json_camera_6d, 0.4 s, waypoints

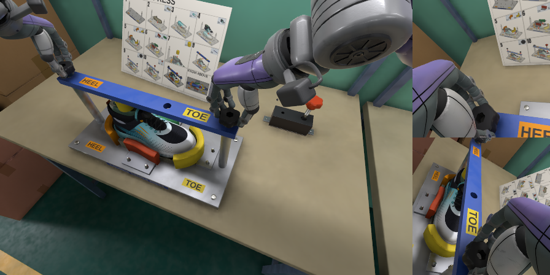R 46 -41 361, 1 58 81, -75 -53 39, 31, tips 13 24 124, 23 71 126, 4 70 126, -12 63 122. L -340 -169 452, -1 58 81, 28 78 -56, 32, tips 14 -24 124, 22 -71 126, 4 -71 125, -12 -65 122. Base. Head 0 54. Camera 491, 0 -58 -81
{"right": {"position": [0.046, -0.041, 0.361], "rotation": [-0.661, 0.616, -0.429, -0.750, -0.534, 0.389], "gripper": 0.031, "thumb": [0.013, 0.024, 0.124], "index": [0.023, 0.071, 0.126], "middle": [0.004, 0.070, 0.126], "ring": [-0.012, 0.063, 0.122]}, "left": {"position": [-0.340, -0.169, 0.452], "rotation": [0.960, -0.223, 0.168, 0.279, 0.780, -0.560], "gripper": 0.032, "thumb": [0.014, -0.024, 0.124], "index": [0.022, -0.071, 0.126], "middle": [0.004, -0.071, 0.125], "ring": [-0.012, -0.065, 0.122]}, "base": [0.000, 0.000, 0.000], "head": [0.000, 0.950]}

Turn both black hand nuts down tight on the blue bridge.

{"right": {"position": [0.045, -0.043, 0.361], "rotation": [-1.000, 0.015, -0.007, -0.016, -0.811, 0.584], "gripper": 0.017, "thumb": [0.020, 0.053, 0.114], "index": [0.020, 0.049, 0.120], "middle": [0.004, 0.059, 0.123], "ring": [-0.012, 0.063, 0.122]}, "left": {"position": [-0.340, -0.170, 0.452], "rotation": [0.953, 0.250, -0.172, -0.304, 0.771, -0.559], "gripper": 0.017, "thumb": [0.019, -0.061, 0.109], "index": [0.020, -0.046, 0.118], "middle": [0.005, -0.058, 0.121], "ring": [-0.012, -0.064, 0.122]}, "base": [0.000, 0.000, 0.000], "head": [0.001, 0.949]}
